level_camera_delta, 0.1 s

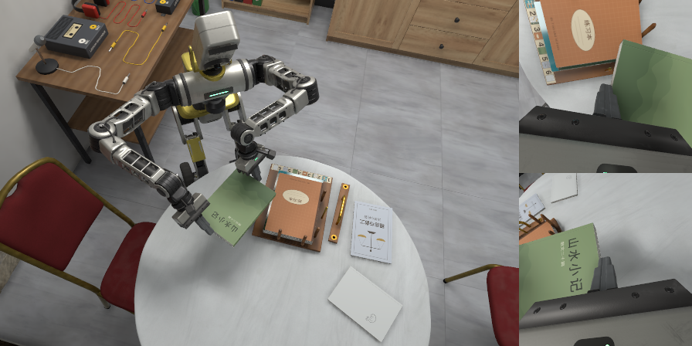R -119 1104 439, 57 71 -41, -61 3 -79, 0. L 39 1106 644, 26 94 -22, -59 -2 -81, 0. Base. Camera 1269, 3 86 51, 100 -4 0

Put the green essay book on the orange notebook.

R558488523501489498500 L530488519497493502500
